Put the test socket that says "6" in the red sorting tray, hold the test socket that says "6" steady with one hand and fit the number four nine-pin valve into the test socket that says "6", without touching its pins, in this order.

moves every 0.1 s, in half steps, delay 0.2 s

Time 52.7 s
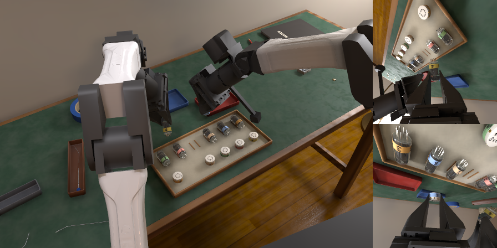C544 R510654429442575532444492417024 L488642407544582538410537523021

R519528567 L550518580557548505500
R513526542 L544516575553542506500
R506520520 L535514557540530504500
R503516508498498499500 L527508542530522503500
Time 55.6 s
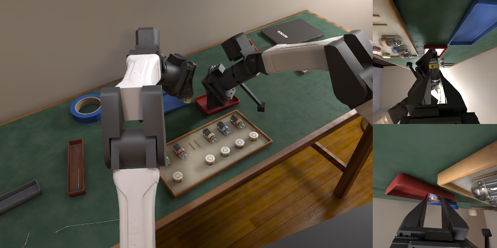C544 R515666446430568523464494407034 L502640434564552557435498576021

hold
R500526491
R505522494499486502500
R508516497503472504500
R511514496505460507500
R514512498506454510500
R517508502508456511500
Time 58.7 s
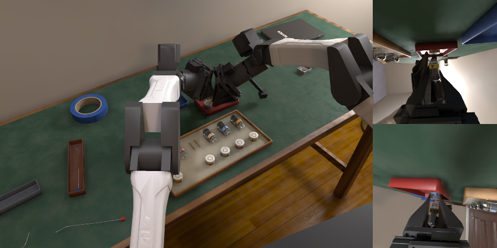C544 R518664447418558494510504401021 L518649446572535559438497578021

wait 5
R504502502500500500510 L489500495502500501500
R502504501 L472486489504500500500
R495510497497504496500 L470482479
R488514497494508495500 L468474483
R484516497492510494500 L470462492
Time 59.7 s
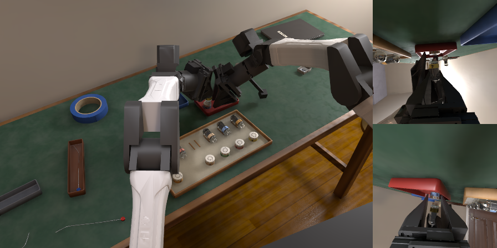C544 R518664447418558494510504401031 L515650445572535559438496578021

R478516494492510494500 L477460498
R482518491492508494500 L484462501
R486518491 L492468503
R495518493494502495500
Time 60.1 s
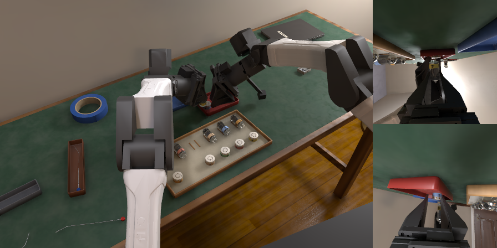C544 R516664447420559497505501400031 L511650442572536559437498578021

R500518496495502496497
hold
R500516496497502496497
hold
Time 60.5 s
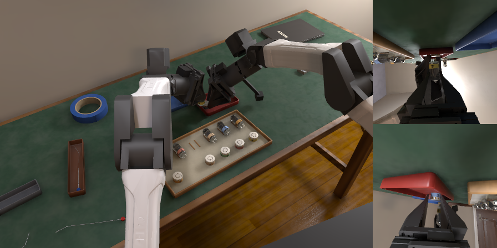C544 R514665446420560497503499400028 L510650441572536559437498578021

R500516496497502496497
hold
hold
hold
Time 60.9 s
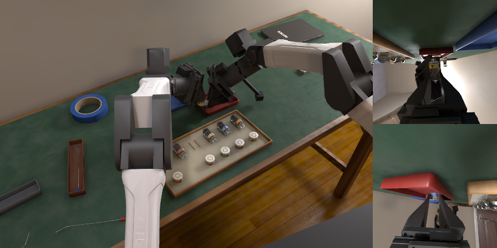C544 R514665446420560497503499400024 L510650441572536559437498578021

R500516496
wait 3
R500514496
R500500500501510498500
R499488502503522499500
R505486498503538499500
R506486496503548499500
R506484496503544499500
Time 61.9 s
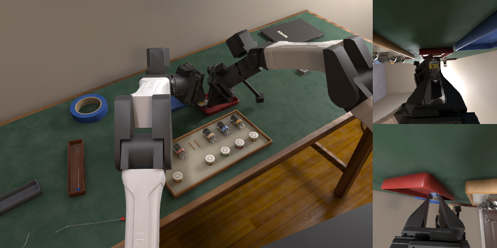C544 R514665447420560505494499400024 L510650441572536559437498578021

R504484500502534501500
R502484501502520501500
R499484502502508501507
R499484502
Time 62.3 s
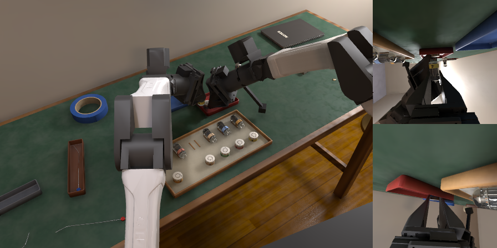C544 R515665446425561525468499405024 L510649441572536559437498578021

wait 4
R499484502502500501500
R502498501502488501500
R504510497503474499500
R502510501504462502500
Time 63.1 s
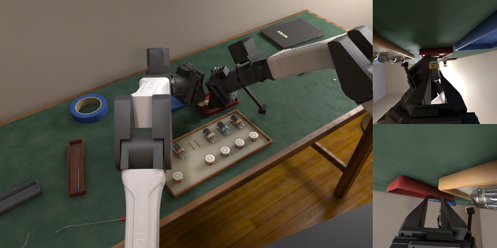C544 R515665446425561526467499406031 L510650441572536559437498578021

R505510504505456503500
R510514503504456502500
R512520497502462501500
R511520496500470500500
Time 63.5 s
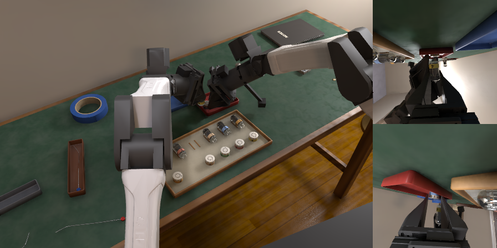C544 R515664446420559510489503401031 L510649441572536559437498578021

R508516497498478499500
hold
hold
hold
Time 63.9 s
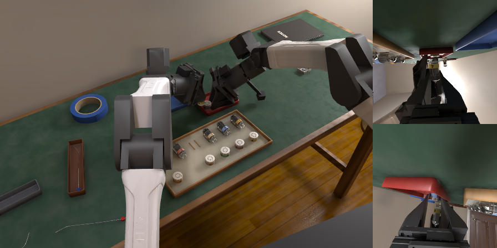C544 R516665446419559495511506401031 L510649441572536559437498578021

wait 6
R497512496498498499500 L505496503502500501500
R490512493 L513514504496500500500
R491512496498498499500 L514518511
R489514495 L521516517
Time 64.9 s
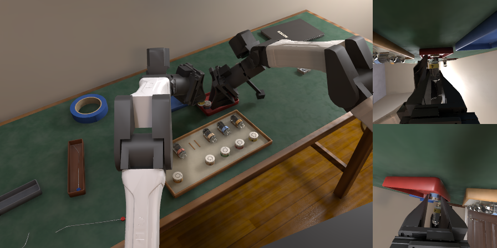C544 R516665446419559493512506401031 L511650441572537559437498578021

L525522512
L523526507
L518528504
L512522503
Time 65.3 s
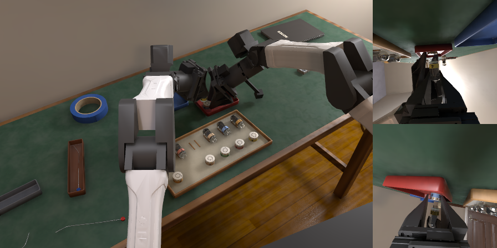C544 R514665446419558493513506401031 L514649444572535559437497578021

hold
hold
L504510502
R497514492496498498497
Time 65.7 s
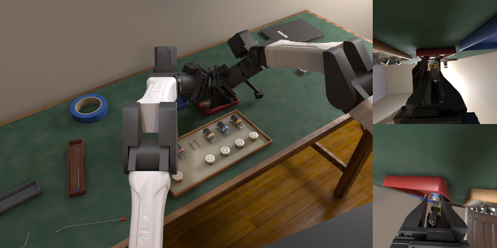C544 R514665446419558493513506401031 L515651445572536558438498578021

hold
R495512491496498498497
hold
R497512492496498498497
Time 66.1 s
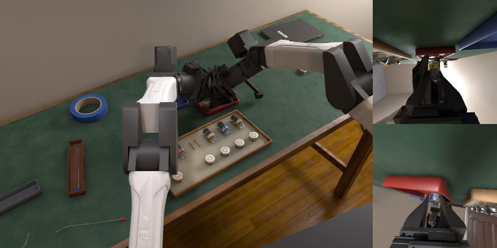C544 R514665446419558493513506401025 L515651445572536559438498578021

hold
hold
R497512492498498499496
R499512493498498499508
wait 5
L504516502499498502500
L505518504501498503500
L505520507
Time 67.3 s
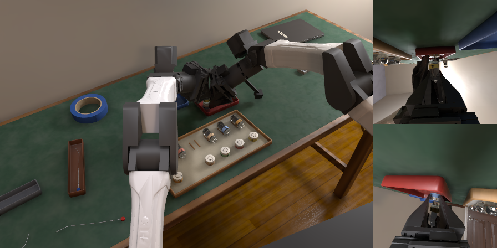C544 R514665446419559493513506401024 L515651445572536559438498578021

L506522505502500501500
hold
hold
hold
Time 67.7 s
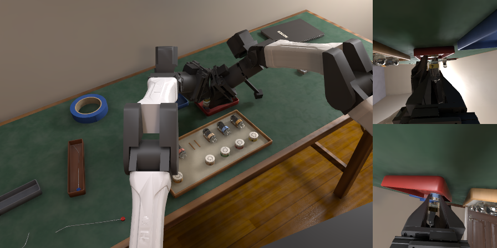C544 R514665446419559493513506401024 L516651446572536560437497578021

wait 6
L505522498497500501500
L506524496
L507526495496502500500
L507530495
L507528495
L506526496
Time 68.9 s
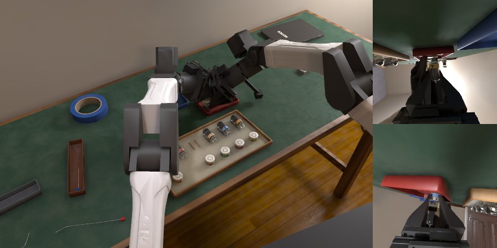C544 R514665446419559493513506401024 L516652446572535560438496578021

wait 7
R500508496 L501538489490498502500
R502504496498500499500 L495560478480496504500
L491620449460494505500
R498504495 L490690411436490509500
L486774349402488515500
L476856279368484521500
L464920198335482529500
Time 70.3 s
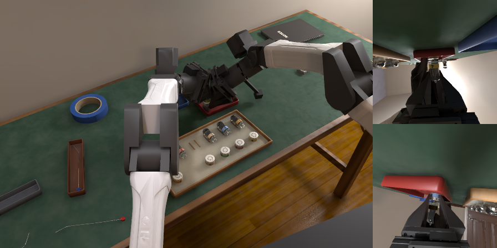C544 R514665446419559493513506401024 L516653446571537560437497577021

L452956139313480534500
L454904191336482527500
L460832270370486517500
L476752338404490511500
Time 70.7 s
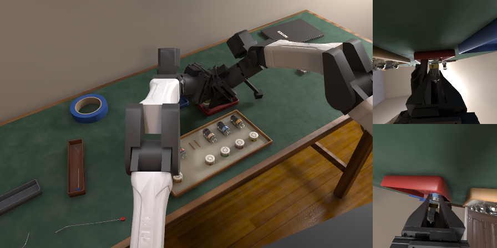C544 R514665446419559493513505401024 L516658445570541559436499577021

L489670399436494504500
L499582446467498500500
L508508484492502498500
L507496490496502498500
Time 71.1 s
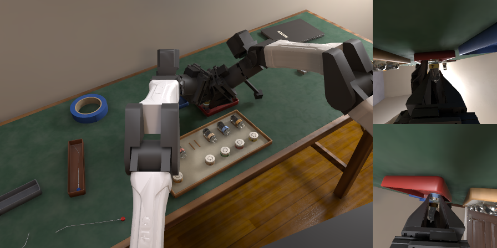C544 R514665446419559493513505401024 L516655446571538560436497577021

L509498491496502500500
L509500491
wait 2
R501504498501500498510 L508502493496502498510
R501504498501500498509 L505504494498502499508
hold
R505500498 L504500491
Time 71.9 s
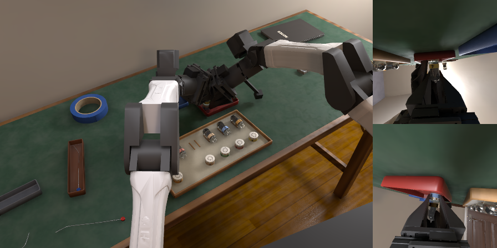C544 R514665446419559493513506401034 L516653446571536560436496577030

R520474501500500500500 L487474480502502501500
R536448500498504499500 L471448464503500504500
R540434499497526492500 L459422447497490507500
R536434500494550484500 L450406443490482511500
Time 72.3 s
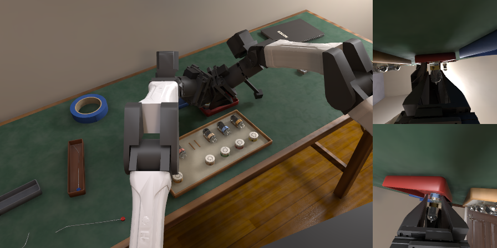C544 R515664446419559493513506401033 L514654445571537560436497577029

R525448499493564479500 L451398436484476515500
R512466497488566479500 L458404431481474515516
R504482487484566479500 L464416432481476515500
R503492479483568481531 L469430440482478514500
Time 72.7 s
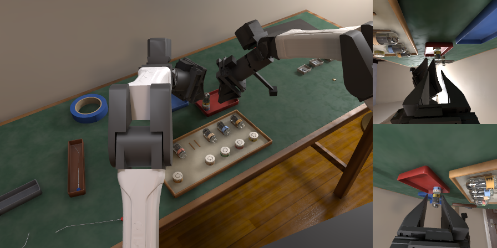C544 R522657445427567510486499401033 L507641433562547563429499571029

R506498474485570481500 L477448456486484511500
R509498473488570483500 L483462465490488506500
R509494478494566488500 L493470481496494503500
R506490483499560493500
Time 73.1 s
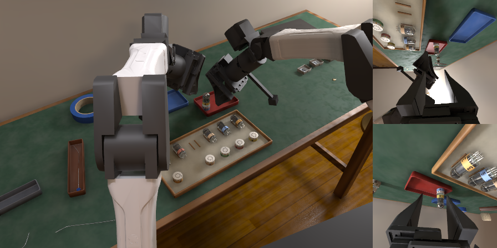C544 R523658442450580534437494422064 L501628422548560564420499560045

R504488487502546496500
R501486489504532497500
hold
R501484494500506500500
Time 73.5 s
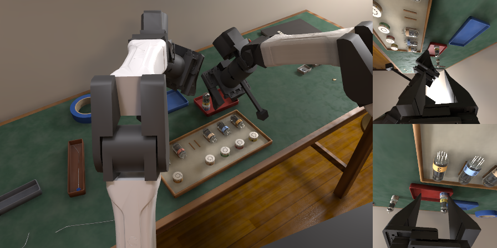C544 R524659439469583547414496450064 L500627421547562564419500559045

hold
R498484495502502501500
hold
hold
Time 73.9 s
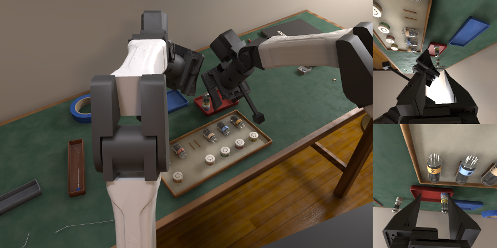C544 R525660439472583548412497454064 L500627421547562564419500559045

hold
R497510496501498503500
R495536496499494502500
R493542497
R490538502
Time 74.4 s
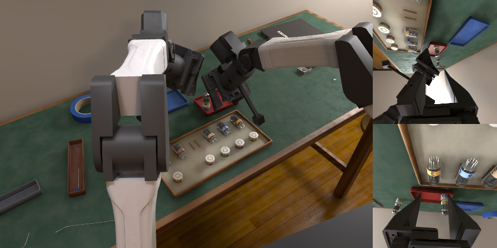C544 R525662438472583548412497453064 L500627421547562564419500559045

R495534506502500501500
R497532510500500500500
R499530511
R499526515
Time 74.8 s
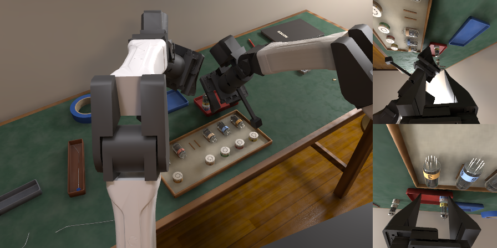C544 R523664440469581550412496452064 L500627421547562564419500559045

R500522527501496498500
R502520537504496500500
R503520544505496503500
R502520547505496503500
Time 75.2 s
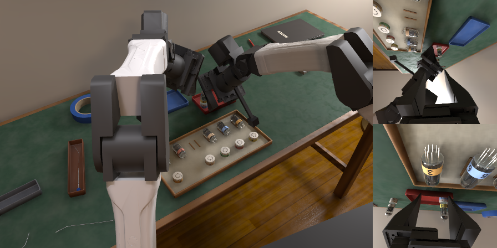C544 R522664444467579551413496451064 L500627421547562564419500559045

R498518550507496503500
R497518547507496503500
R500520542
R502522537503496499500
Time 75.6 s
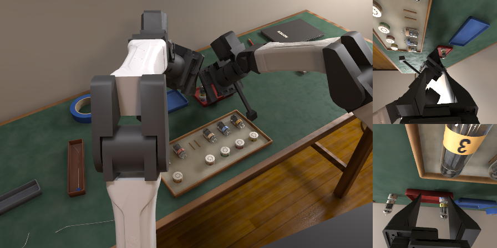C544 R521664453463575555414495449064 L500627421547562564419500559045

R505524531503496499500
R508524524
R507524517499498497500
R509520509
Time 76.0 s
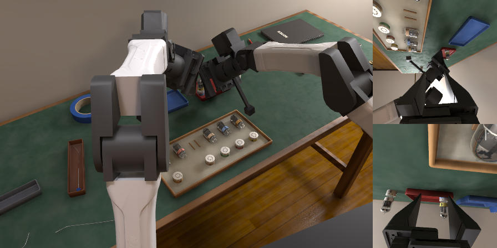C544 R520664460461572557415496447064 L500627421547561564419500559045

R520488492
R530454475492500494500
R551428458488500492500
R561406456490500493500
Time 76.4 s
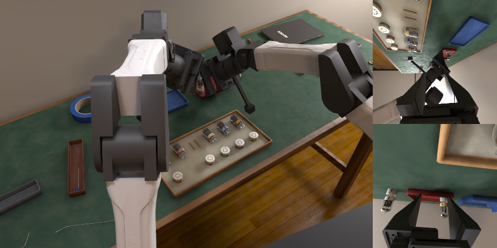C544 R521664461461572557415496447064 L500627421547561564419500559045

R567394462492500494500
R568392466493498492500
R569406462491498491500
R570420456489498490500 L499476497
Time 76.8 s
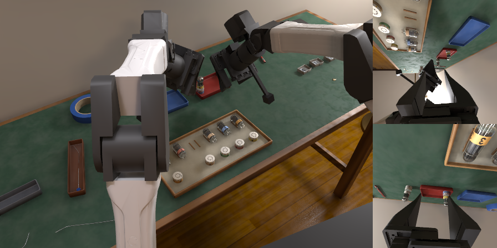C544 R532650453466579551415497448064 L500627421547561564419500559045

R565430458488500492500
R555434464492500494500
R543446472494498495500
R530458479
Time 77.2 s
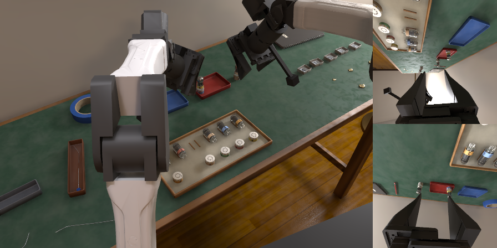C544 R545634446472584546415499448064 L500627421547561564419500559045

R518470486498498499500
hold
hold
hold
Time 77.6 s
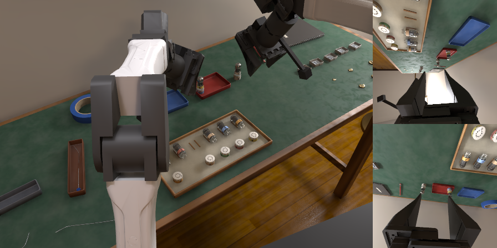C544 R549631443473586544415500448064 L500627421547561564419500559045

hold
hold
hold
hold
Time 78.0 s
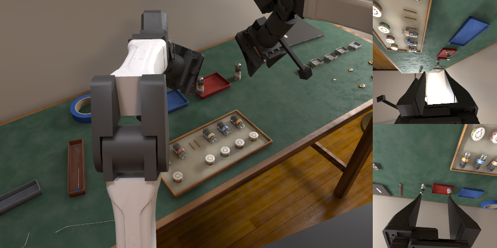C544 R549632443473586543415500448064 L500627421547561564419500559045

hold
hold
hold
